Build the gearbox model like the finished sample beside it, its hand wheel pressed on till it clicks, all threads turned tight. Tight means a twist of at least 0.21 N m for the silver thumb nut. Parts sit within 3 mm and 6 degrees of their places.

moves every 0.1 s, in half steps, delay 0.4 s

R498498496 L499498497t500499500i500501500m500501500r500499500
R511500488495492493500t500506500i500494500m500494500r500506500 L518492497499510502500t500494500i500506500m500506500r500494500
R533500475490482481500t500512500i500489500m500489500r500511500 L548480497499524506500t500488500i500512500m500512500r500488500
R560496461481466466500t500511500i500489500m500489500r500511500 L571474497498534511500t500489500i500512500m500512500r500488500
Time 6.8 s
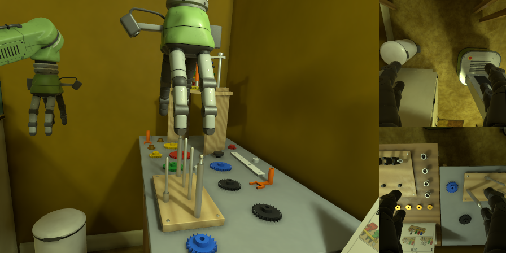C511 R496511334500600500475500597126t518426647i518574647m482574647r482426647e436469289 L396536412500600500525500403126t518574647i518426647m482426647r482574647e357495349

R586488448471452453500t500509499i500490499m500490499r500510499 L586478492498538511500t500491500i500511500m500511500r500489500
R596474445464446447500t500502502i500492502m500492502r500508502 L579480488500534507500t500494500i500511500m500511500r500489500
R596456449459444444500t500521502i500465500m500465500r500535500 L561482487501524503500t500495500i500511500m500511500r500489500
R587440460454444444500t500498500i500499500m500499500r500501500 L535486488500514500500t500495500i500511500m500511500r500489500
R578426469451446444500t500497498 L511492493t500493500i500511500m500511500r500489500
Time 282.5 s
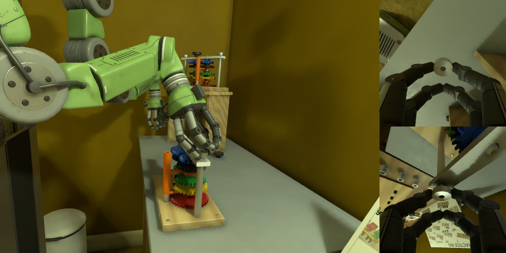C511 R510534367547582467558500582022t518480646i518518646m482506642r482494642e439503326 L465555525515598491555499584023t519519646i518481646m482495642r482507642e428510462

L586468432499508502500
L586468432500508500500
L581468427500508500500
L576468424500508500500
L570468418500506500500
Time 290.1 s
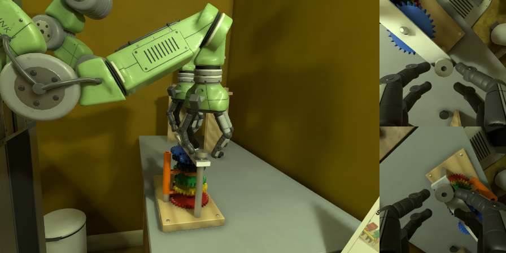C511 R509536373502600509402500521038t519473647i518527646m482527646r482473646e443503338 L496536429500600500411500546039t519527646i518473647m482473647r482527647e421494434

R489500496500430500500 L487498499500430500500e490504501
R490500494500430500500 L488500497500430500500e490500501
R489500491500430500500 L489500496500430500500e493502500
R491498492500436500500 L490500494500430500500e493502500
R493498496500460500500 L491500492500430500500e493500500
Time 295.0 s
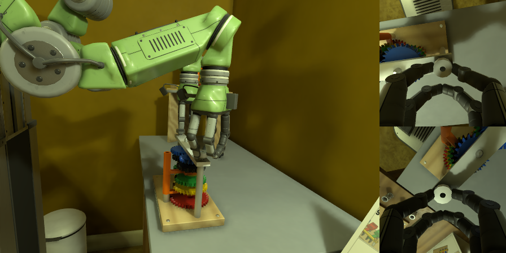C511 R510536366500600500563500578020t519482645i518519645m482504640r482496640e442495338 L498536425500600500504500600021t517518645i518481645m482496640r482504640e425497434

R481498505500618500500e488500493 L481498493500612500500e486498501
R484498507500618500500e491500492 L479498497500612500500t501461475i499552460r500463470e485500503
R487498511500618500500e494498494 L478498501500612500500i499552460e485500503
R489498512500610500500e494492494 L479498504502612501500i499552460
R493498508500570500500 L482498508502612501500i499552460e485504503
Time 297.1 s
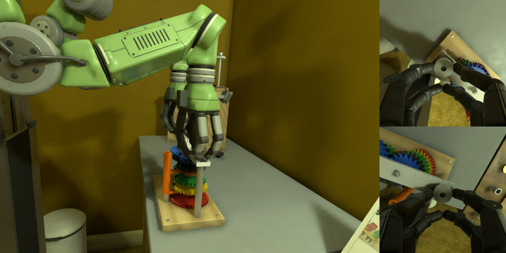C511 R504536366500600500574500433029t519478645i518523646m482508641r482492641e437496335 L491536421499600500591500458029t518523645i518478646m482492641r482508641e419495434

R515500502500388500500i500500501m500513505r500487505e515496506 L514500508500388500500i500498501m500488504r500512504e514500499
R515498506500388500500t500499501i500501500m500510503r500490503e515496506 L513500510500388500500t500501501m500490504r500510504e512500500
R513498510500388500500t500499501i500501500m500507502r500493502e513498505 L509500512500386500500m500493502r500507502e510502499
R509500512501388498500e513500505 L505498515500388500500m500496501r500504501e504500500
R506500513501386498500e510500503 L503498515500388500500e502502501
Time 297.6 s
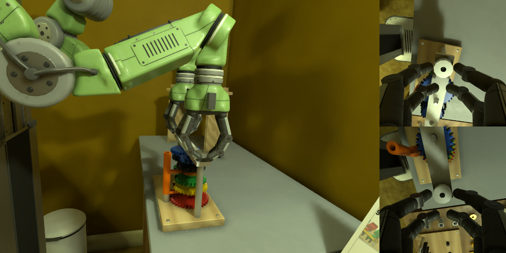C511 R508536365500600500595500530032t519476645i518524646m482518644r482482644e441499338 L496536422500600500582500557032t519524646i518476646m482482644r482518644e423493434

R503500515498388499500e510498503 L500498516501388498500e499502502
R502498517498388499500e508496502 L495500516503388499500e496502502
R499498518500388500500e506496501 L493500517500388500500e495500501
R495498516500388500500e503500499 L489498515500388500500e490500501
R489498515500386500500e498500499 L486498513500386500500e487500502
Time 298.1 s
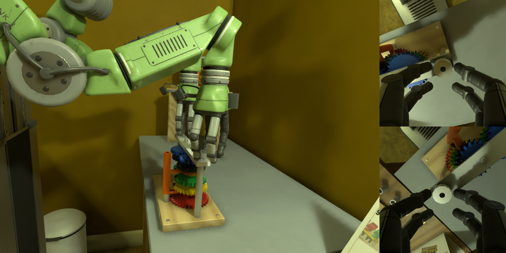C511 R511536368500600500522500598033t519475646i518525646m482524646r482476646e445498339 L498536426500600500491500600034t519525646i518475647m482476646r482524646e424494434

R486498513500388500500e495502497 L483500509500388500500e486502501
R485498510500388500500e495504497 L483498506500388500500e486502501
R484500507500388500500e491502495 L480500502500388500500e486502501
R484500504502388501500e490498494 L482498499500388500500e486502501
R481500501502388501500e488502493 L482500494500388500500e486498501
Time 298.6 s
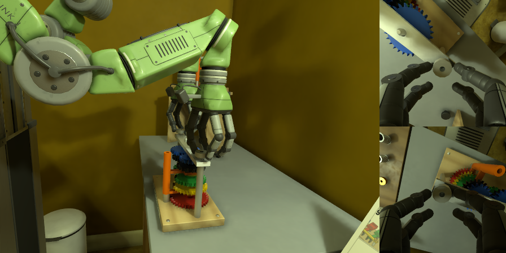C511 R510536372500600499426500567033t519475646i518525646m482524646r482476646e445498339 L495536429500600500409500542034t519525646i518475647m482476646r482524646e421494434

R480498498500388500500e486504492 L483500493500388500500e486498501
R482498494501388498500e484504491 L485500489500388500500e487500502
R484500491500388500500e486506492 L487498486500388500500
R486500488500388500500e488510493 L490498485500388500500
R489498487500396500500 L493500484500396500500
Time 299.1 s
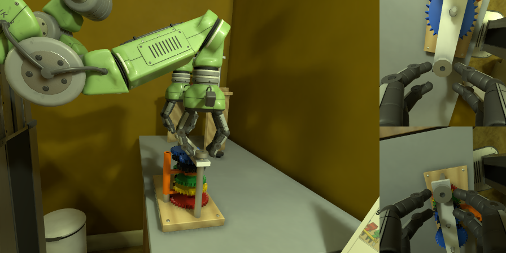C511 R506536373500600500402500480033t519475646i518525646m482524646r482476646e443498338 L491536429500600500413500451034t519525646i518475647m482476646r482524646e417494434

R494500490500436500500 L496502491500434500500
R498500496500476500500 L498500496
L500498500500496500500
hold
hold
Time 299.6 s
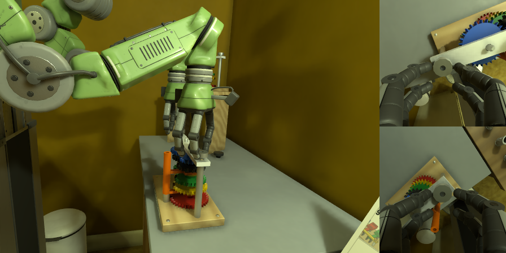C511 R503536370500600500465500406033t519475646i518525646m482524646r482476646e440501336 L489537425500600500495500400034t519525646i518475647m482476646r482524646e414489435

Rt500502500i500498500m500498500r500502500 L498500499500502500500t500498500i500503500m500502500r500498500
R500500500500502500500t500505500i500496500m500496500r500504500 Lt500495500i500505500m500504500r500496500
Ri500496500 L498498499500502500500i500505500e503510499
R500498500500502500500t500505500i500496500m500496500r500504500 L499498502500502500500t500495500i500505500m500504500r500496500e503516499
Rt500505500i500496500m500496500r500504500e500498500 L499498502500502500500t500498500i500501499m500504500r500496500e503512499
R499500502500510500500t500499500i500501500m500496500r500504500 L499500502500510500500t500501500m500504501r500496501
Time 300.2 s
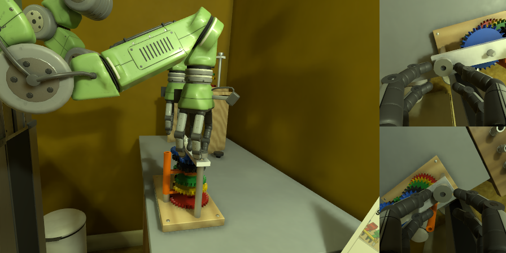C511 R503536370500600500467500406033t519476646i518525646m482524646r482476646e440501336 L489536425500600500496500400033t519524646i518475647m482476646r482524646e414489435

R501500505500550500500t500501499i500499499m500499500r500500501 L501500505500548500500m500504501r500496501
R506500510500590500500t500517493i500476490m500479491r500521491 L504500514500590500500t500483493i500524490m500520491r500479491
R511500513500608500500t500533482i500456474m500460474r500540474 L507500516500610500500t500467483i500545474m500539474r500461474
R515500511500614500500t500542472i500447459m500452460r500548459 L509500512500614500500t500457472i500555457m500547459r500454459
R515500506500614500500t500540474i500448461m500464471r500537470 L513500510500614500500t500460474i500553459m500537469r500464469
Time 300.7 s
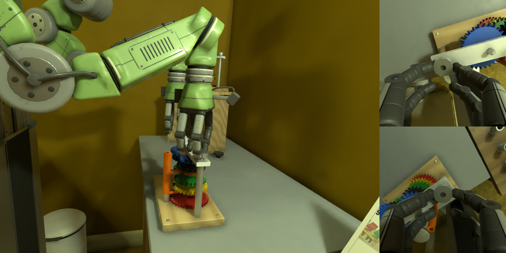C511 R503536371500600500463500407025t519480647i518522647m482518646r482482646e440501336 L489536426500600500492500400026t519521647i518479647m482482646r482518646e415492435

R515498502500614500500t500539476i500448462m500465474r500535473 L514498508500614500500t500461475i500553460m500536472r500465472e517510498
R514498499500614500500t500538476e509498508 L514498504500614500500t500461476i500552461m500535473r500465473e514498499
R514498496498614499500i500449463m500466474e512512507 L516498500500614500500i500553461e514492499
R511498493498614499500t500537477i500450464r500535474e509508505 L514498496500614500500e516494500
R510498490500612500500i500450465m500467475r500534474e504502505 L514498492500612500500e514496499
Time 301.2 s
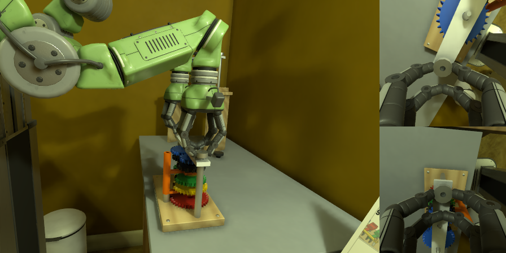C511 R506537373499600500403499477021t519483645i518520645m482504640r482495640e442494337 L491537429500600500414500449021t519518646i518481645m482495640r482504640e418496434

R508498486501614498500t500537478i500451466r500534475e501500503 L511498488498614499500t500462477i500552463m500535474e514500499
R504498486501614498500t500536478m500468476r500533475e499502502 L510498487498614499500t500462477i500551463m500534474r500466474e513502498
R500498484500614500500t500536479i500452467r500533476 L506498485500614500500e511502497
R497498485500614500500e496498500 L503498483500614500500t500463478i500551464m500534475r500467475e508498498
R495498485500614500500m500469477e494506499 L499498481500614500500i500550465m500533475e504496498
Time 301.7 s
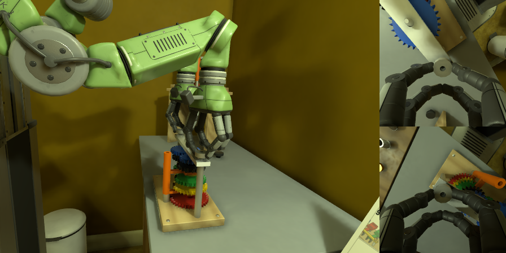C511 R511537372499600500432500573021t519482645i518519645m482504640r482495641e445494338 L496537429500600500413499549021t519518646i518481645m482495640r482504640e422496434

R492498486500614500500e492506498 L495498481500614500500t500464478e501498498
R488498489500614500500 L491500483500614500500e498502499
R484498491501614498500t499535480i500453469m500469478r500532477 L488498484499614502500e496502500
R483498493501614498500e482506494 L485498487499614502500e490500501
R481498496500614500500 L483500490498614499500e486500501
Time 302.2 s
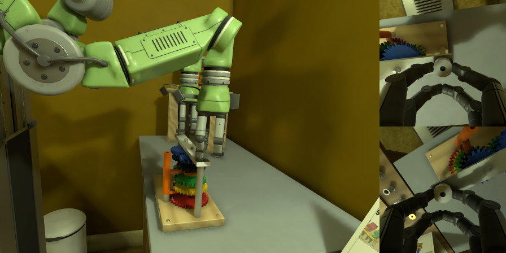C511 R511537367500600500541500591021t519482646i518519645m482504640r482495641e443494338 L498537425500600500511500599021t518518646i518481646m482495641r482504641e424496434

R481498501500614500500e489510496 L481498493500614500500e483498502
R482498503500614500500i500454470m500470479r500531478 L479500497500614500500e485502503
R483498506501614498500 L478498501500614500500e485504503
R485498510500614500500t501534481m500471479r500530479e491506495 L479500504500614500500e482498503
R486498513502614501500 L482500508500614500500
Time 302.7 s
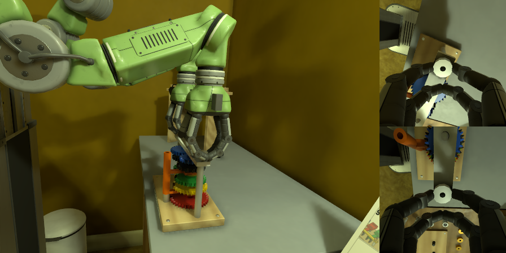C511 R508537364500600500598500519021t518482646i518519646m482504641r482495641e439493337 L496537421500600500588500548021t519518646i518481646m482495641r482504641e423496434

R490498513502606501500m500471480 L482498511500606500500
R495498509500566500500 L489500507502566501500
L495500504
R499498502500504500500 L497498501500502500500
Re504522500
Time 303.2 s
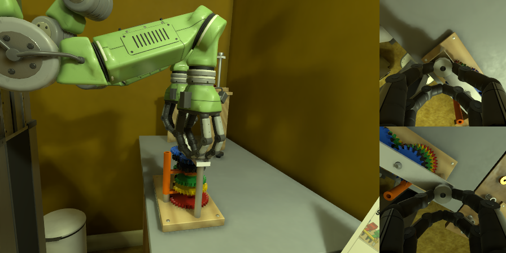C511 R503537366500600500565500424021t518482646i518519646m482504641r482495641e436492335 L491537421500600500584500446021t519518646i518481646m482495641r482504641e419497434

R500498500i499455471
Re500512500
hold
hold
R500498500501498498500t501526488i499463481m500477486r500523486 Lt500471485i500541476m500527482r500474482
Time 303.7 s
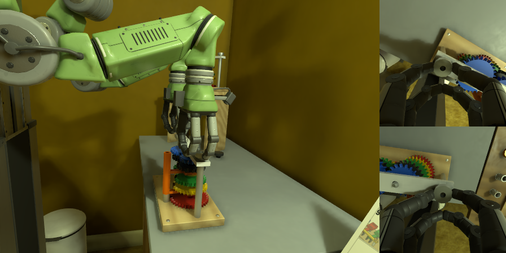C511 R503537367500600500539500408021t518482646i518519646m482504641r482495641e436492334 L490537422500600500565500424021t519518646i518481646m482495641r482504641e418499434

R500498500501496498500t500509497i500486496m500492496r500509496 L497498501500496500500t500490496i500516494m500510495r500490495
R501498498500488500500t500499500i500500501m500500501r500500501 L498498499500488500500t500501500i500500501m500500501r500500501
R502498497500476500500i500501500m500501500r500499500 L501498498500476500500t500501500i500499500m500499500r500501500
R504500493500440500500t500499499i500501499m500501499r500499499 L506500497500442500500t500501500i500498500m500499500r500501500
R509500489500406500500t500499499i500502499m500501499r500499499 L511500493500406500500t500501499i500498499m500499499r500501499
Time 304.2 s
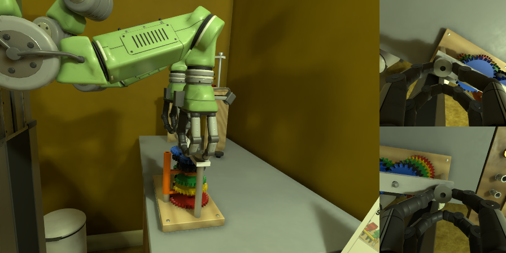C511 R503537367500600500539500408021t518482646i518519646m482504641r482495641e436493334 L490537422500600500565500424021t519518646i518481646m482495641r482504641e418498434

R510498490500390500500t500495500i500504500m500507501r500493501 L515500495502390501500t500504500i500496500m500493501r500506501
R514498492500388500500t500494500i500505500m500513503r500488503e507508504 L515500497500388500500t500505500i500496500m500488503r500512503e513488498
R515500495500388500500t500495501i500503500m500514504r500487504e507496504 L516498500501388498500m500486504r500514504e513500498
R515500497500388500500t500499500i500501500m500511503r500489503 L514498504501388498500t500501500m500489503r500512503e513498498
R515500502500388500500i500499500m500507502r500493502e510508506 L514498508500388500500t500499500m500493502r500507502e513496498
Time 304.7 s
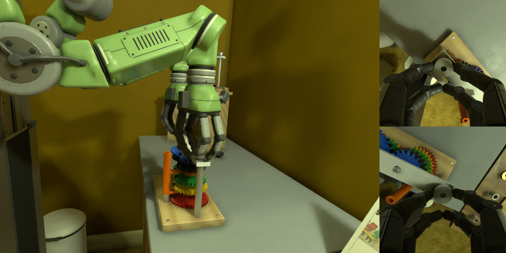C511 R505537365500600500580500440028t518478646i518523646m482507641r482492642e437496336 L492537421500600500595500468028t519523646i518478646m482492642r482508642e420494434

R515498506498388499500t500502500e508498502 L513500510500388500500r500504501e512500500
R513498510498386499500 L509498512500388500500m500498501e509500501
R511500513500386500500m500502501e513508505 L505500515500386500500e504500500
R508500514502388501500r500499500e517510507 L503500515500386500500m500499500
R505496515500388500500e513504505 L500498516501388498500
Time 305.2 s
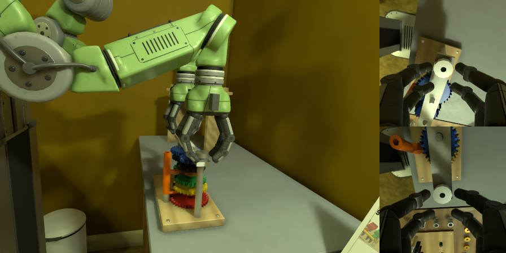C511 R509537365500600500592500539036t518474646i518526646m482523646r482477646e441496337 L496537422500600500576500565035t519526646i518475646m482477646r482523646e423493434

R502498517501388498500e506498501 L494500518500388500500e497508501
R497500517501388498500e506500501 L493498517500388500500
R493500517500386500500e504502500 L489500515500388500500
R491496516500388500500e500498500 L487498511500388500500e487502502
R488500514500388500500e498502499 L484500507500388500500
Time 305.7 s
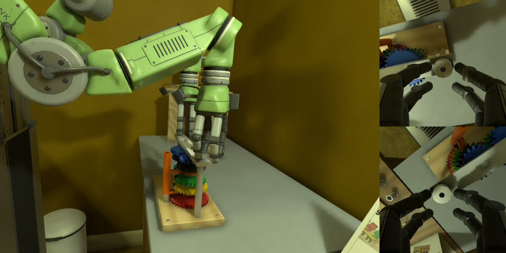C511 R511537368500600500521500598034t518475646i518525646m482525647r482475646e445498339 L498537426500600500491500600035t519526646i518475646m482475646r482524646e423491434

R485500510500388500500e495504497 L483498506502388501500
R484498507501388498500 L482498503502388501500
R481500505500388500500 L481500501501388498500
R481500501500388500500 L481500496501388498500
R481498496500388500500e484496491 L483498493500386500500e495542501
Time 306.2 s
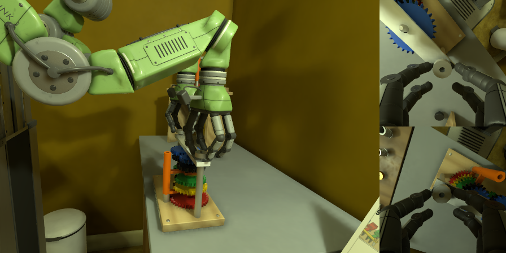C511 R510537372499600500426500568034t518475646i518525646m482525647r482475646e445498339 L495537429500600499409500542035t519526646i518475646m482475646r482524646e420492434

R482500494500388500500e481488489 L486500488500388500500
R484500491500388500500e484496491 L489500487500388500500
R488498489501388498500 L490498485500388500500
R489500487500394500500 L493500484500396500500
R493500492500434500500 L495500488500434500500
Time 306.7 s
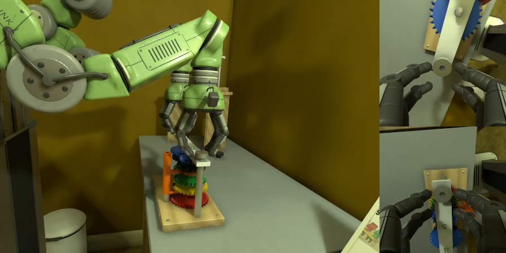C511 R506537373500600500405500470034t518475646i518525646m482525647r482475646e443500337 L491537429500600500418500442035t519526646i518475646m482475646r482524646e416491435

R498498496500476500500
L500498500500496500500
hold
hold
Rt500502500i500498500m500497500r500502500 Lt500498500i500502500m500502500r500498500e500508500
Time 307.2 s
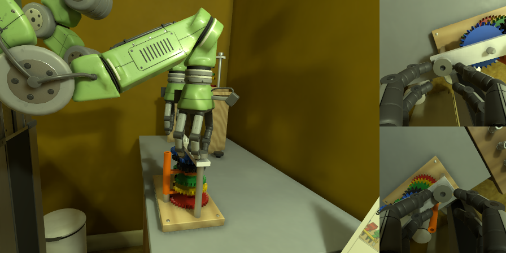C511 R503537371500600500465500406034t518475646i518525646m482525647r482475646e440502336 L489537425500600500495500400035t519526646i518475646m482475646r482524646e414488435

R500500500500502500500t500508500i500492500m500495500r500504500 L498500499500502500500t500493500i500507500m500504500r500496500
Rt500504500i500491500m500495500r500504500e502498501 Lt500490500i500509500e503512499
R500498500500502500500t500504500i500496500m500495500r500504500 L499500502500502500500t500496500i500504500m500504500r500496500
Rt500499500i500501500m500495500r500504500 L499500502500502500500t500502500i500499500m500504500r500496500
R499500502500510500500m500495500r500504500 L499500502500510500500m500504501r500496501
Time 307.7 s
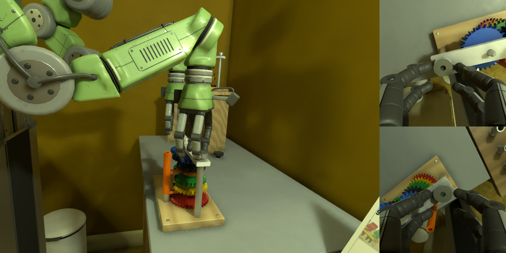C511 R503537370500600500466500406033t518476646i518525646m482525647r482475646e440501336 L489537425500600500497500400034t519525646i518475646m482475646r482524646e414488435

R502500508500548500500r500504500 L500500507500550500500m500504500r500496500
R506500513500590500500t500517493i500476490m500479490r500521491 L504500514500590500500t500483494i500523491m500520491r500480491
R512500511500610500500t500532483i500455474m500460474r500539475 L507502516500610500500t500468484i500544475m500539475r500461475
R514500508500614500500t500541473i500445457m500453459r500547460 L511500513500614500500t500459474i500554458m500547460r500454460
R515500506500614500500t501540474i500447459m500462467r500538468 L513498510500614500500i500552459m500537468r500463468
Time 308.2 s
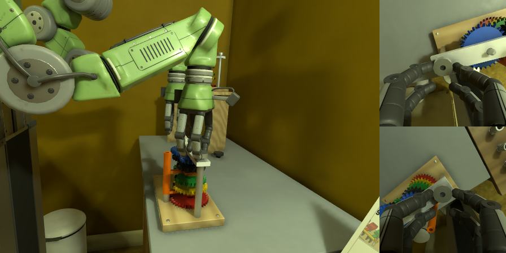C511 R503537371500600500463500407027t518479647i518522647m482517647r482481646e440501336 L489537426500600500492500400028t519522646i518478647m482481647r482518646e414490435

R515498502500614500500t501539475m500463469r500537470e509486505 L515498506500614500500i500553459m500538470r500463470e512508500
R514498499501614498500i500448460 L515498502500614500500t499461475e519508499
R515498495499614497500e509498505 L516498500500614500500e522502499
R512498491500614500500e509498505 L516498496500614500500e519496499
R511498488500614500500e507500504 L514498492500614500500e517498498
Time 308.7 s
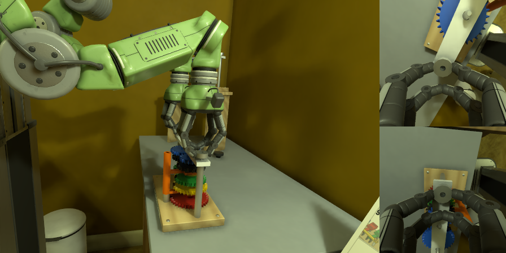C511 R506537373499600500403499477021t518482645i518519646m482503640r482495640e442495337 L491537429500600500414500449021t519518645i518481645m482495640r482504640e417495435

R508498486500614500500t500536479i500451466m500467475r500534476e504500505 L511498488500614500500e517500498
R504498486500614500500t500539476i500448461m500464470r500537471e501502503 L510498487500614500500e514498499
R500498484500614500500e497500501 L507498483500614500500t500462476i500552460m500536470r500463470e511496497
R497498485500614500500e494498499 L503498483500614500500e508498498
R493498484500614500500t500538476e492498498 L499498481497614501500e505502499
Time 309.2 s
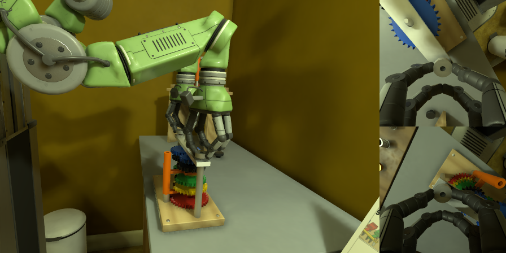C511 R511537372500600500432500574021t519482645i518519646m482503640r482495641e444494338 L496537429500600500413500550021t518518645i518481645m482496641r482505640e422495434

R490498485500614500500 L495498481499614502500e504502498
R488498489500614500500i500449462m500464471r500536471e486500496 L491498483500616500500e496500500
R484498491500614500500e489508496 L488498484500614500500e493498500
R482498494500614500500e487504495 L485498487500612500500e491498499
R481498496500614500500e482498494 L483498490500614500500e487500502
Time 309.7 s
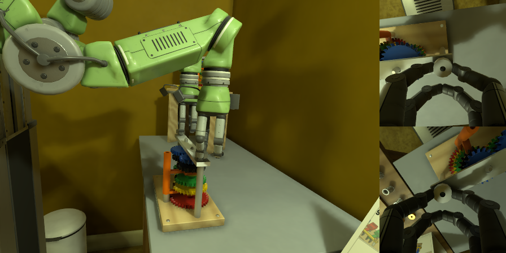C511 R511537367500600500540500591021t519482645i518519646m482504640r482495641e442493338 L498537425500600500511500599021t518518645i518481645m482496641r482505640e425496434

R481498501501614498500 L481498493500614500500e486502501
R481498505501614498500 L479498497500614500500e485502503
R482498508500614500500e490504494 L478498501500614500500e482500503
R484498512502614501500 L479498504500614500500e485502503
R488498514502614501500 L482498508500612500500
